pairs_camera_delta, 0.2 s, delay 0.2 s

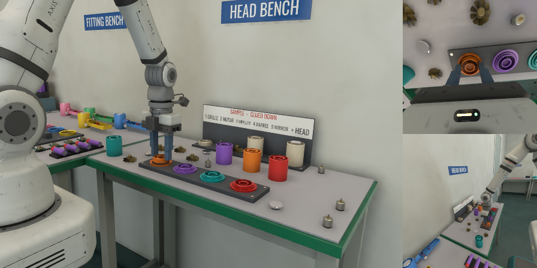R -115 57 901, -3 97 23, 79 16 -59, 42. Camera 315, 2 -97 -24

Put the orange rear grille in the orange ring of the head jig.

position x=-1 y=+8 z=+2 rotation rx=+0.1 ry=+0.0 rz=-0.2 grip=-10
